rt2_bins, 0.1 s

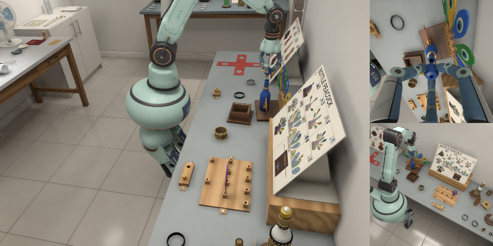R 451 75 1021, -1 -1 -100, 74 -67 0, 25, tips 0 -20 146, 17 11 146, -19 11 146. Base. Camera 400 -1211 1650, -23 77 -59, 97 23 -8

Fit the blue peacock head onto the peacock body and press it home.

0 128 128 124 127 127 130 237 128 128 128 128 128 128 128 128 128 128 128 128
